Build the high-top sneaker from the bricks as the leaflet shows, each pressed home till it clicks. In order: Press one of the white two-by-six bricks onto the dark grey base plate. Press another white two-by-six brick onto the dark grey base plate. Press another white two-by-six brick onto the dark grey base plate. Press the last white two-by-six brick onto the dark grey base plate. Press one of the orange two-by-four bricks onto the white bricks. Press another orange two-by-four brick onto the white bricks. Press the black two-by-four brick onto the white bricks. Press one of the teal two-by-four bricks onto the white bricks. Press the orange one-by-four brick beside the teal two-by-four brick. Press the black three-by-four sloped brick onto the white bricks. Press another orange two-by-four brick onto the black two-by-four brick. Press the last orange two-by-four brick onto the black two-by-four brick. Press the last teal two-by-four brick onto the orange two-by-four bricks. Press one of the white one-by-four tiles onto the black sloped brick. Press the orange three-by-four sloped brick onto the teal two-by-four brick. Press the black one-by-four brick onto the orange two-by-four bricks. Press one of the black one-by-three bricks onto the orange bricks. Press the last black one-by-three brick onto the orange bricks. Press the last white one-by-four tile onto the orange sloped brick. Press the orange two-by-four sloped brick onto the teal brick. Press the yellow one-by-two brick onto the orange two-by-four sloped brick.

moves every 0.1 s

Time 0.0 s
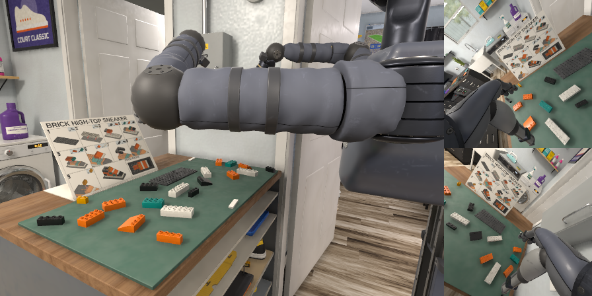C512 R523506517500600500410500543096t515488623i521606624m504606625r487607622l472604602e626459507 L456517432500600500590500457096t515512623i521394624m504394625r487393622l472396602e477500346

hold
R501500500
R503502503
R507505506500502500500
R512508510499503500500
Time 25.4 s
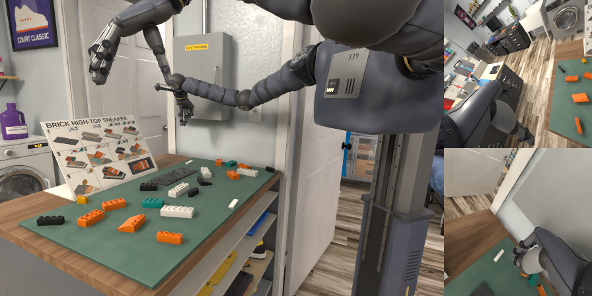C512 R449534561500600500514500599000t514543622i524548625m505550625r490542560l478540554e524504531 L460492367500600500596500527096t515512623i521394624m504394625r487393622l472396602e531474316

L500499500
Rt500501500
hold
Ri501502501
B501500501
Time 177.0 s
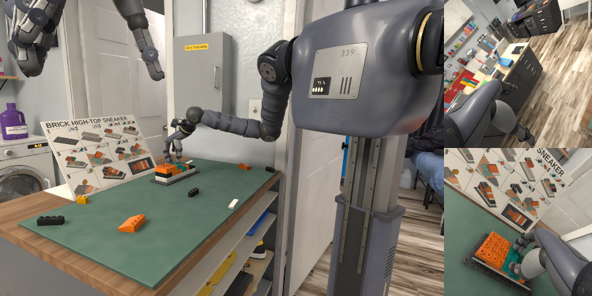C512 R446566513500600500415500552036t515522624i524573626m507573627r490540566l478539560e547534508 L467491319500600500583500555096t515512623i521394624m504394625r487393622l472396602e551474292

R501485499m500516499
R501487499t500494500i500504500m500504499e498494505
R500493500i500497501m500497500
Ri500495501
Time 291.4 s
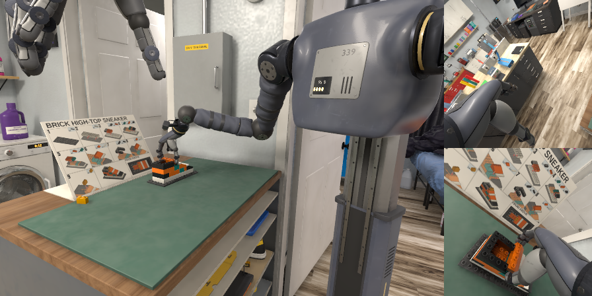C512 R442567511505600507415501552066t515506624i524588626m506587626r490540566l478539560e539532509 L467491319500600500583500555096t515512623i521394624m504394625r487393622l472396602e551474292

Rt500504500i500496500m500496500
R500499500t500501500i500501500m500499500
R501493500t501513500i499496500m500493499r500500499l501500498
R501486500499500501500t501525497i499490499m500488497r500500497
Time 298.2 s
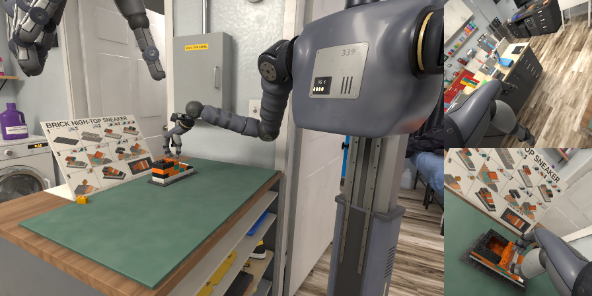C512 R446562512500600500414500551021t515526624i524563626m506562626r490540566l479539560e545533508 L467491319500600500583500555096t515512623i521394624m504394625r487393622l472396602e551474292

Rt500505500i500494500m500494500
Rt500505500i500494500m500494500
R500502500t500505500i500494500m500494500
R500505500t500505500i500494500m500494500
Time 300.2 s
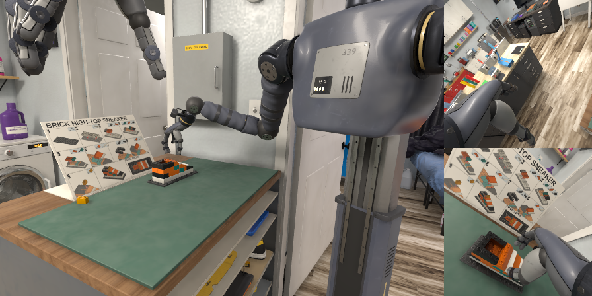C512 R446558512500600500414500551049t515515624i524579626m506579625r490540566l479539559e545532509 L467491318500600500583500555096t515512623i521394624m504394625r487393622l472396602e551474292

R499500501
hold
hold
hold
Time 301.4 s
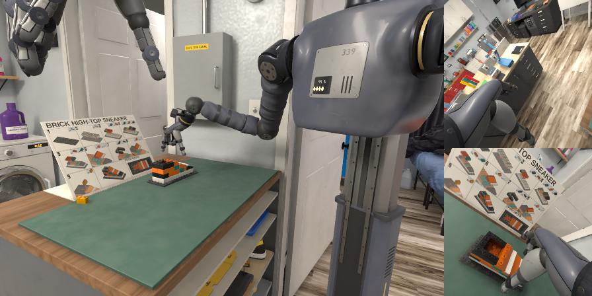C512 R446558512500600500414500551072t515488623i516606624m506544576r490540566l479539559e544532509 L467491319500600500583500555096t515512623i521394624m504394625r487393622l472396602e551474292

Rm500499498
R497500496t499508501i499492501
R491501490500498500500t499516502i499489502
R482502480500496500500t500515501i500488501
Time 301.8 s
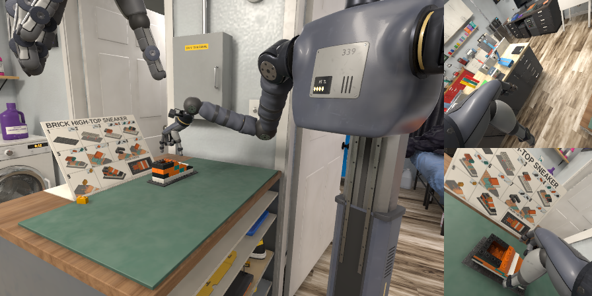C512 R443558509500600500413500549057t515498625i515597625m506543574r490540566l479539559e543532509 L467491319500600500583500555096t515512623i521394624m504394625r487393622l472396602e551474292

R472504469500494500500t500512500i500487500
R464505462500493500500t500510500i500489500e462499498
R460506457500492500500t500513500i500488500e458497496
R459508455500491500500t500513500i500488500
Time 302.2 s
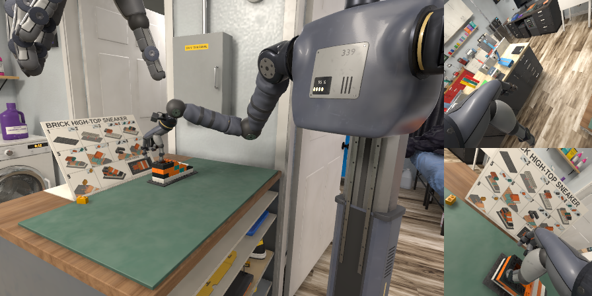C512 R427561493500600500408500539035t515513625i515582625m506543574r490540566l479539559e527532508 L467491319500600500583500555096t515512623i521394624m504394625r487393622l472396602e551474292

R460509455500491500500t500503500i500496500
R460510456499492500500t501517497i502482497m500500498r500500498l500501498
R459511455499492501500t500502500i500496500m500501500r500500501l501500500
R459513455500491501500t500502500r500500501
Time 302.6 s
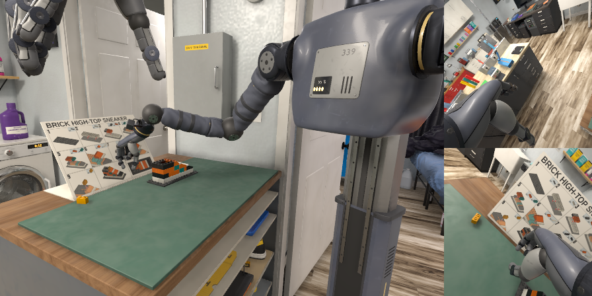C512 R409566474501600500404500528018t515523624i516570625m506544573r490540565l479539559e508532500 L467491319500600500583500555096t515512623i521394624m504394625r487393622l472396602e551474292

R460514455500491501500m500500501l500500501
R461514456499491501500
R462515457499492501500
R466514461500493501500
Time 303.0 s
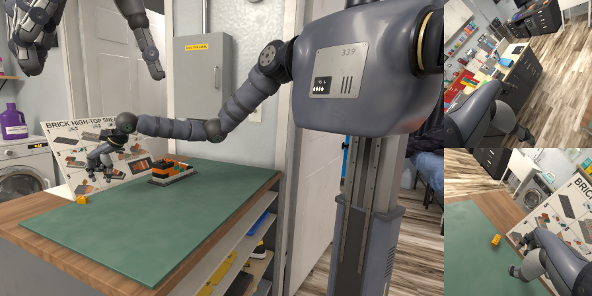C512 R392572456500600500401500516023t515520624i515573625m506543574r490540566l479539559e492531484 L467491319500600500583500555096t515512623i521394624m504394625r487393622l472396602e551474292

R472512467500494501500
R479510475499495500500
R486507482499496500500
R492505490
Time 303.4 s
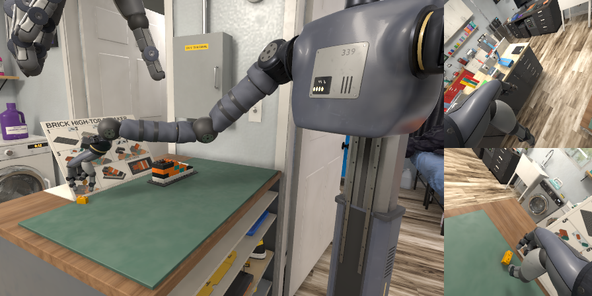C512 R383575446501600500400501509023t515520624i515573625m506543574r490540566l479539559e483529472 L467491318500600500583500555096t515512623i521394624m504394625r487393622l472396602e551474292

R497505496
R500505499
hold
hold
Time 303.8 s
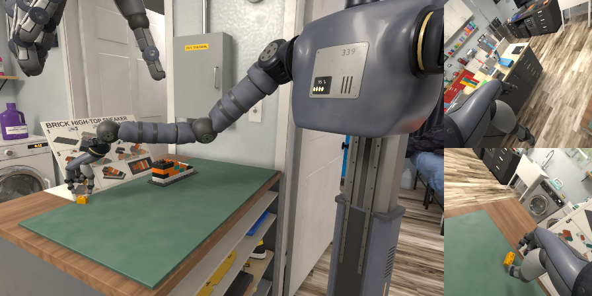C512 R383577446500600500400500509023t515520624i515573625m506543574r490540566l479539559e483529471 L467491319500600500583500555096t515512623i521394624m504394625r487393622l472396602e551474292

hold
R501507499
R502514499500500501500
R502515499
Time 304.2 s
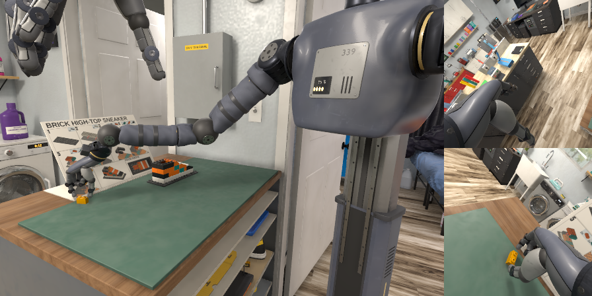C512 R383581445500600500400500509023t515520624i515573625m506543574r490540566l479539559e484530470 L467491319500600500583500555096t515512623i521394624m504394625r487393622l472396602e551474292

R501512500t500505500i500496500
R500507500t500506500i500495500
Ri500495500
R500500500t500505499i500495499
R501499501t501514496i501486496m500500498r500500498l500500498
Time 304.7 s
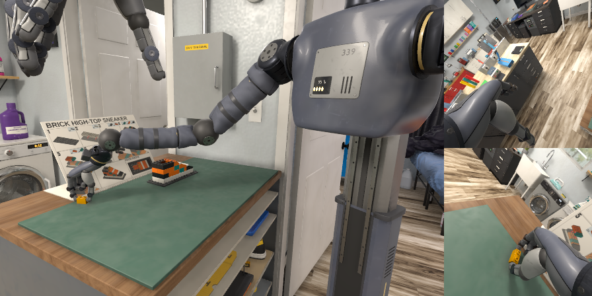C512 R383584445499600500400499509016t515525624i515569626m506543574r490540566l479539559e484531469 L467491319500600500583500555096t515512623i521394624m504394625r487393622l472396602e551474292

R503492503500501500500t502523493i503477493m500500497r500500497l501500497
R507484508500502500500i503478493m500500497
R516477518501504500500m500500497r500500497l501501497
R526474528502505500500t502520494i503481494m500500497r500500497
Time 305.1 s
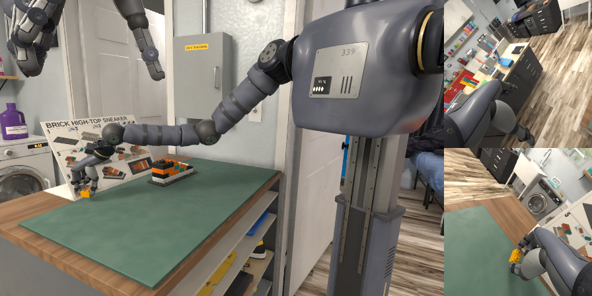C512 R387578449499600501401499512014t515527624i515567625m506543571r491540563l479540556e487532475 L467491318500600500583500555096t515512623i521394624m504394625r487393622l472396602e551474292

R534476536502507501500t502518495i503482495m500500497l500500498
R539481541502508500500t501517496i502484496m500500497r500500497l500500498
R541484543502509500500t501515496i502485496m500500497l500500498
R540484543502509500500t501514496i502486496m500500497r500500497l500501498
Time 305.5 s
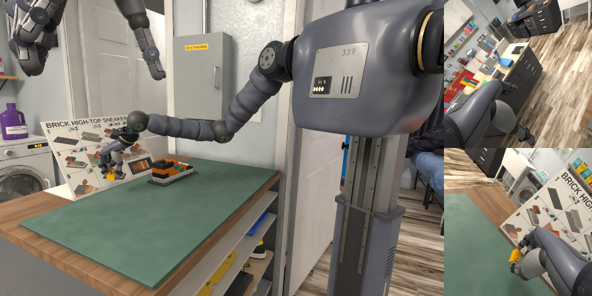C512 R403569466498600504403497523014t515527624i515568625m506543567r491540560l479540554e500533492 L467491319500600500583500555096t515512623i521394624m504394625r487393622l472396602e551474292

R540484543502509500500t501512497i502488497m500500497l500501498
R541484543502509499500t501510498i502490498r499501498
R541484544502509499500i501490498m500501498e537493528
R540485544503509500500t501509498l500501499
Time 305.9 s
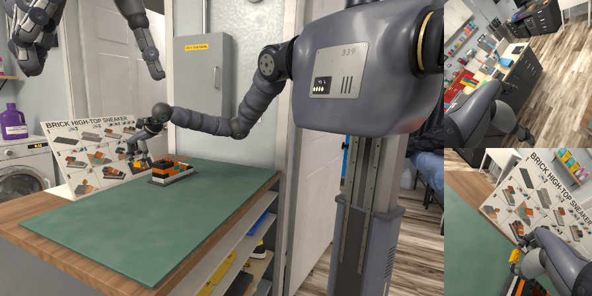C512 R421561484498600507407496536015t515526624i516568625m506544564r490541557l479541552e517531505 L467491319500600500583500555096t515512623i521394624m504394625r487393622l472396602e551474292

R539487543503509500500i501491498m500501499r500501499
R538491541502509499500t500508498
R533494535502507499500t500507498i501492498r500502499
R527496529502506499500i501493498
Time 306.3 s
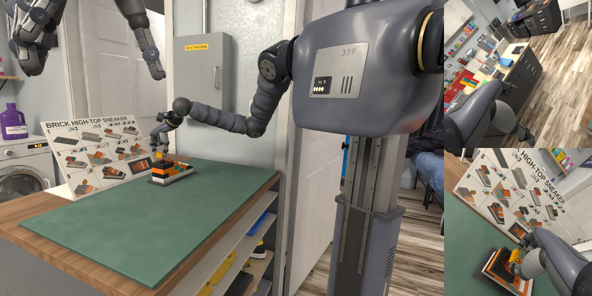C512 R437557501499599510412495547015t515526624i515568625m506545563r490542556l478542551e533530510 L467491319500600500583500555096t515512623i521394624m504394625r487393622l472396602e551474292

R519497521502505499500
R512499513t501511498i501490498
R505501506t502516496i502485496
R502504502t502518495i502482495e503498502
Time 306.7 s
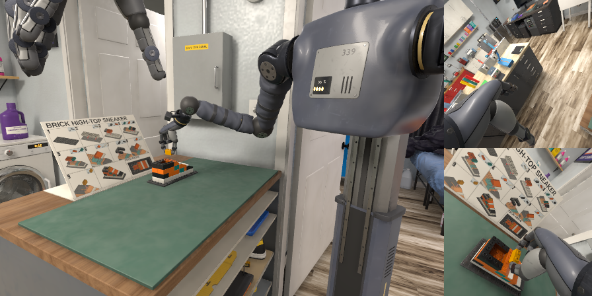C512 R443556508500599512414494550015t515527624i515568625m506545563r490543556l478542551e539530511 L467491319500600500583500555096t515512623i521394624m504394625r487393622l472396602e551474292

R500503500500501500500i502483495
R500501500t502515496i502484496
Rt501514496i502486496
Rt501513497
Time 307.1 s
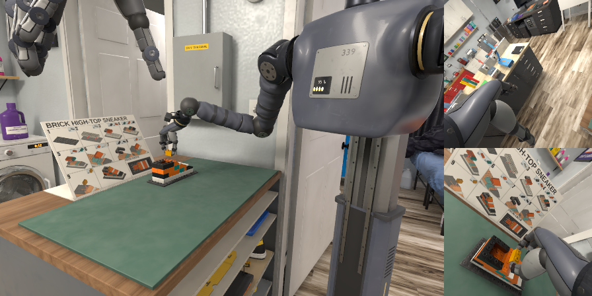C512 R443557508500599512414494551014t515527624i515568625m506545563r490543556l478542551e540530511 L467491319500600500583500555096t515512623i521394624m504394625r487393622l472396602e551474292

R500501500t501512497i502487497
R500507499500501501500i502488497
R500512499499502502500
R500512499t501512497
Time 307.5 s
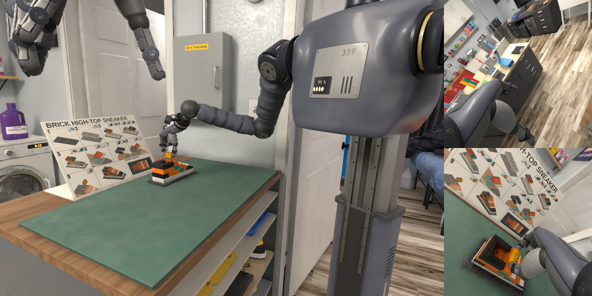C512 R443560508499599511415494552015t515527624i516568625m506545563r490543556l478542551e541531510 L467491319500600500583500555096t515512623i521394624m504394625r487393622l472396602e551474292

R500509500t501511497
R500505502
Ri501488497
R500501503t501514497i501487497
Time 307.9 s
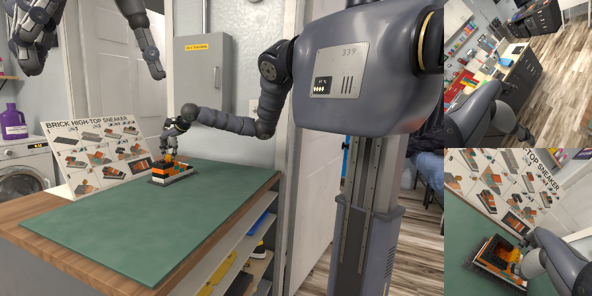C512 R443562508499599511415493553015t515526624i516568625m506545563r490543556l478542551e541532509 L467491318500600500583500555096t515512623i521394624m504394625r487393622l472396602e551474292

R499501504t502518495i502482495
R500501504496500500500t503529490i504471489m500500501l500500501
R500500503493500501500t504532488i506469487
R500501503492500501500i506469487m500501500
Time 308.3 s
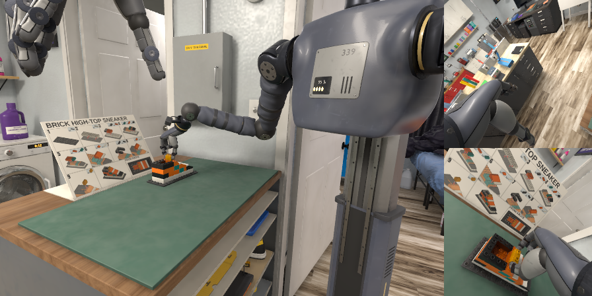C512 R442562509498600505415496553014t515527624i515567625m506545563r490543556l478542551e542532509 L467491319500600500583500555096t515512623i521394624m504394625r487393622l472396602e551474292

R500502502494500501500i505471488l500500499
R500504500496500500500t503530489i505473489m500500499
R500507500t503527490i503474490
R501509500t504529489i497471488
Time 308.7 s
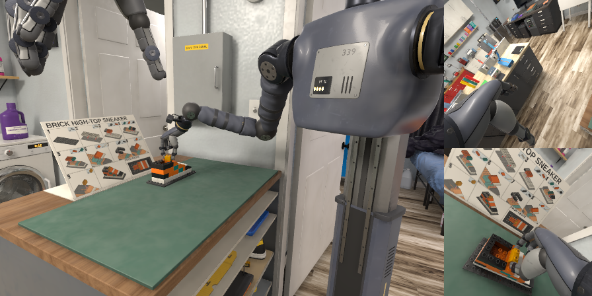C512 R442563509497600499415498553014t513527624i519567625m506545563r490543556l478542551e542532509 L467491318500600500583500555096t515512623i521394624m504394625r487393622l472396602e551474292

R502511501i501472489
R501512501t506528490
hold
R501508502t505527491i505473490
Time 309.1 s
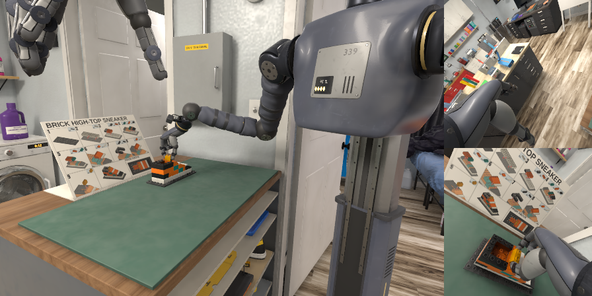C512 R442563508497600499415498553013t513528624i515568625m506545562r490543556l478542551e542533508 L468491318500600500583500555096t515512623i521394624m504394625r487393622l472396602e551474292

R502504502t503520494i503480494
R502502502t500507499i501493499
R502501502t499500500i499501500
Rt499499500i499502500
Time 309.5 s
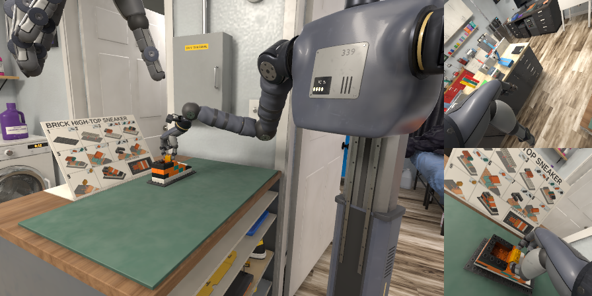C512 R442563509498600499415499553016t513526624i515568625m506545562r490543556l478542551e543533509 L467491318500600500583500555096t515512623i521394624m504394625r487393622l472396602e551474292

R501499501t500498500i500503500
R500493501t500496500i500503500
R500487500i500503500e498494505
R500485499t501496500i500501500m500499502r500499502l500499501e497494506
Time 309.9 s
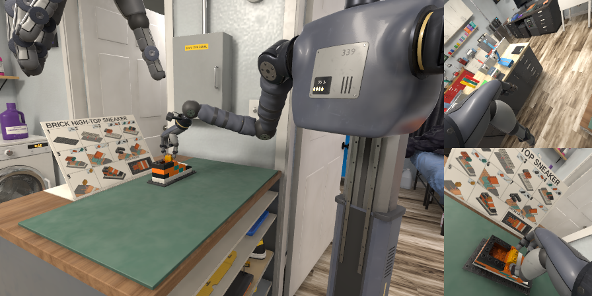C512 R443560509498600499415499553021t513523624i515572625m506545562r490543556l478542551e542531510 L467491319500600500583500555096t515512623i521394624m504394625r487393622l472396602e551474292

R500486499t501498500m500499506r500498504l501498504
R500491500r500499503l501497504
Rt501500500m500500506r500499506l501499505
Rm500500506r500499505
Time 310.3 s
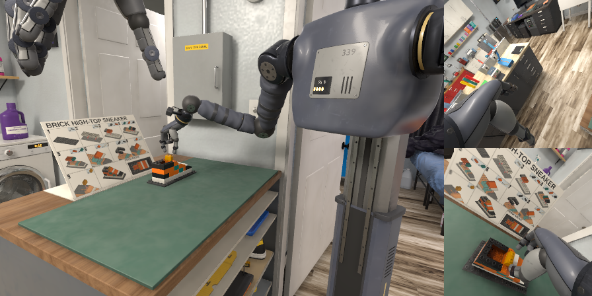C512 R443556509498600499415499553022t514521624i515573625m506544569r490541560l478539555e541530511 L467491319500600500583500555096t515512623i521394624m504394625r487393622l472396602e551474292

Rm500500505l500500502
Rt501504500i500495500m500500504r500500504l501499503
R500500499501498500500
R500500499501496499500t500504500i500495500r500500502
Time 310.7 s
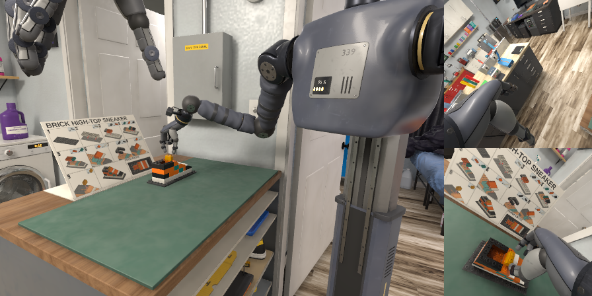C512 R442556509498600500415499552018t515524624i515569626m506543574r490540566l479539559e541530511 L467491319500600500583500555096t515512623i521394624m504394625r487393622l472396602e551474292

R500501500501495499500t500503500i500494500
R499501500501496499500t500503500i500494500
Rt500503500i500494500
R500500499500499500500t500503500i501494500
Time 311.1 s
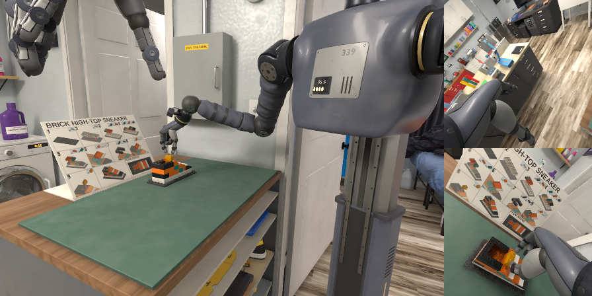C512 R442557509500600501412499547011t515527624i515563626m506543574r490540566l479539559e541529512 L467491319500600500583500555096t515512623i521394624m504394625r487393622l472396602e551474292

Rt500503500i501494500
R500500500t500504500i501494500
Rt500504500i501494500
Rt500504500i501494500
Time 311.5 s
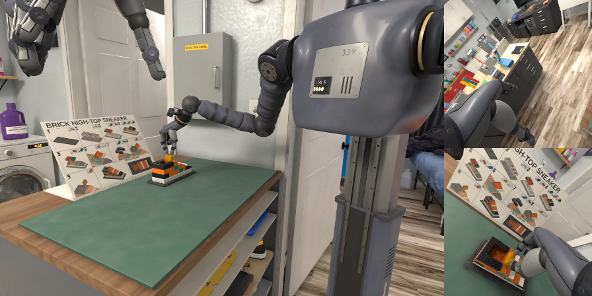C512 R442557509500600501412499547004t515531624i516556626m506544574r490540566l479539559e541529512 L467491319500600500583500555096t515512623i521394624m504394625r487393622l472396602e551474292

Rt500504500i501494499
Rt500504500i500496499
Rt500504500
Rt500504500
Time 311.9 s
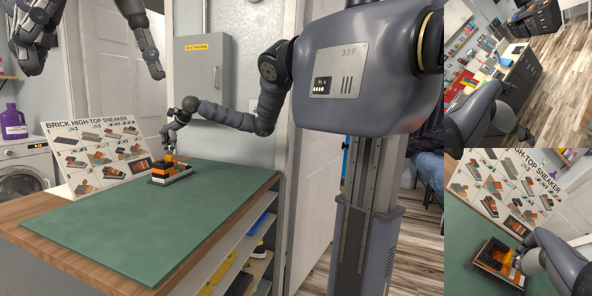C512 R442557509500600501412499547000t515536624i517551625m506544574r490540566l479539559e541529512 L467491319500600500583500555096t515512623i521394624m504394625r487393622l472396602e551474292

R500502500t500504500
R500505500t500504500
R501509500t500505500
R501511500t500503500
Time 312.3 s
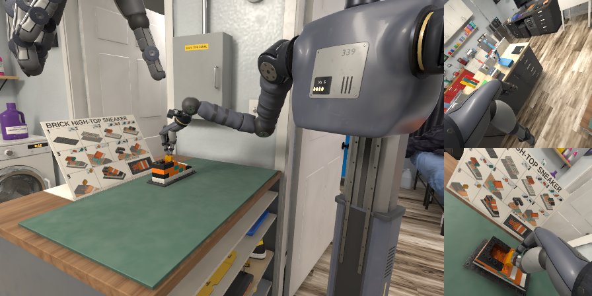C512 R442558509499600501412499547000t515539625i517552625m506544574r490540566l479539559e541530511 L467491318500600500583500555096t515512623i521394624m504394625r487393622l472396602e551474292

R501514501t501512496i502488496m500500499r500500498l500501499
R500517502t503526488i505473487m500500497r500500497l500501498
R499518503t506539476i509459473l501500497
R498518504t508541474i510458470m500500497r500500497l501500497
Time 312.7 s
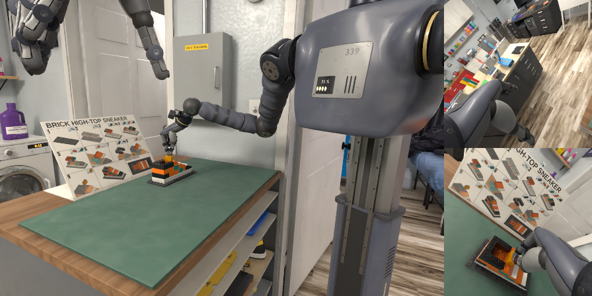C512 R443558508498600501412498547000t513542624i517550625m506544572r490540564l479539557e542530511 L469491318500600500583500555096t515512623i521394624m504394625r487393622l472396602e551474292

R498517505m500500497r500500497
R498515506t509539475i509460471m500500497l500500498
R498507506t508529484i506469481m500500499r499500500l501500500
R499498506t506509497i502490495m500500503r500500502l500500502
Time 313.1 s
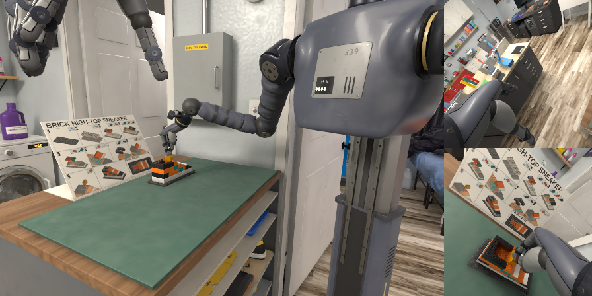C512 R443559508499600501412499547000t509548621i518543623m506544569r490540561l479539555e541530511 L468491318500600500583500555096t515512623i521394624m504394625r487393622l472396602e551474292

R499491505t506483503i497519502m500500502r500499503
R500484500t503468506i496538506m500500502r500500502
R502484498t503463505i497541506m500500502r500500502l500500502
R501486498t504471504i498532504m500500503
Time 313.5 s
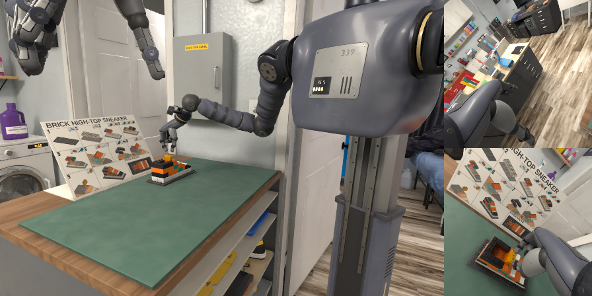C512 R442554509499600500412499547014t512527624i516568625m506544571r490540564l479539557e540529512 L467491319500600500583500555096t515512623i521394624m504394625r487393622l472396602e551474292

R500493500t503487500r500500502l500500502
hold
Rm500500501
hold
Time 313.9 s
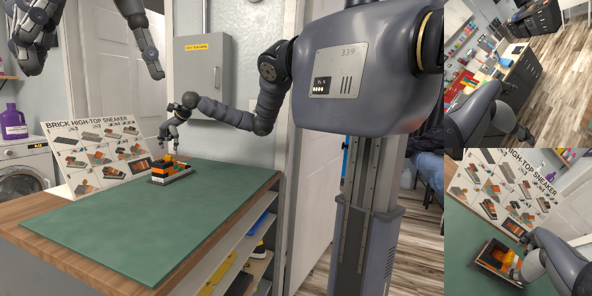C512 R442553509500600500412499547033t514514624i516580625m506544574r490540566l479539559e540529512 L467491319500600500583500555096t515512623i521394624m504394625r487393622l472396602e551474292

Ri499500500
hold
hold
R500500500
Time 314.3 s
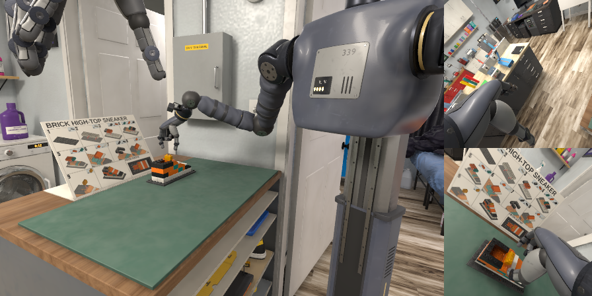C512 R442552509499600501412499547033t514514624i515580625m506544574r490540566l479539559e540529512 L467491318500600500583500555096t515512623i521394624m504394625r487393622l472396602e551474292

hold
hold
hold
R502498492t501492500i500508500e499498502
